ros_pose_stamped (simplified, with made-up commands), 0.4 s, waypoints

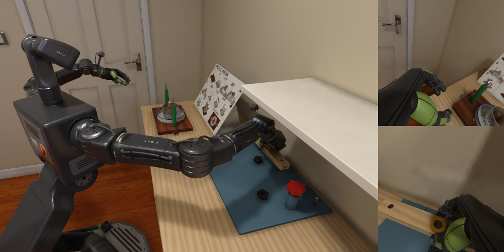R 592 -558 82, 26 35 -90, 81 -59 0, 32, tips 15 23 124, 24 70 125, 6 70 125, -10 40 60, -21 40 54. L 501 271 210, 43 -63 -64, -82 -57 1, 36, tips 15 -21 124, 24 -72 126, 7 -72 125, -10 -40 66, -21 -39 60. Base. Camera -221 -816 637, 66 56 -50, 64 -77 -1
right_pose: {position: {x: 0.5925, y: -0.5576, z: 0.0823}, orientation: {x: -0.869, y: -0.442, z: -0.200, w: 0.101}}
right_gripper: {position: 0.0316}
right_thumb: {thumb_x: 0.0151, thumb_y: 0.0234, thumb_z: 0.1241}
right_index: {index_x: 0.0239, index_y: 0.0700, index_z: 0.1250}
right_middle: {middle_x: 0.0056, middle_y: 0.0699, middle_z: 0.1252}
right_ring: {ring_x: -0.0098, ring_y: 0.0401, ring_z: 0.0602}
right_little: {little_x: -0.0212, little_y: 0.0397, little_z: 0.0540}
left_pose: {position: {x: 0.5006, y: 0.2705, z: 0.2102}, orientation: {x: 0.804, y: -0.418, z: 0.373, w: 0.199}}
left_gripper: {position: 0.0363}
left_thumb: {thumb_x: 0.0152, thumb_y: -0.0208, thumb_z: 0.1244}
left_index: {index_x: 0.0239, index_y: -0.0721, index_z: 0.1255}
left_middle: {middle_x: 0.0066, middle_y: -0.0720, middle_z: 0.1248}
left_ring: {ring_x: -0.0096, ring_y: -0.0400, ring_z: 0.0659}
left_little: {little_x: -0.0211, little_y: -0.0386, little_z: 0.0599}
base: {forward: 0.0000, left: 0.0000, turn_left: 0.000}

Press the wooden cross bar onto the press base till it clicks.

right_pose: {position: {x: 0.5477, y: -0.4755, z: 0.1105}, orientation: {x: -0.866, y: -0.444, z: -0.205, w: 0.106}}
right_gripper: {position: 0.0174}
right_thumb: {thumb_x: 0.0192, thumb_y: 0.0627, thumb_z: 0.1081}
right_index: {index_x: 0.0217, index_y: 0.0503, index_z: 0.1188}
right_middle: {middle_x: 0.0051, middle_y: 0.0492, middle_z: 0.1169}
right_ring: {ring_x: -0.0098, ring_y: 0.0411, ring_z: 0.0572}
right_little: {little_x: -0.0209, little_y: 0.0400, little_z: 0.0530}
left_pose: {position: {x: 0.5009, y: 0.2714, z: 0.2095}, orientation: {x: 0.803, y: -0.420, z: 0.371, w: 0.202}}
left_gripper: {position: 0.0369}
left_thumb: {thumb_x: 0.0153, thumb_y: -0.0205, thumb_z: 0.1246}
left_index: {index_x: 0.0237, index_y: -0.0728, index_z: 0.1256}
left_ring: {ring_x: -0.0096, ring_y: -0.0399, ring_z: 0.0659}
left_little: {little_x: -0.0208, little_y: -0.0386, little_z: 0.0598}
base: {forward: -0.0002, left: 0.0003, turn_left: 0.000}
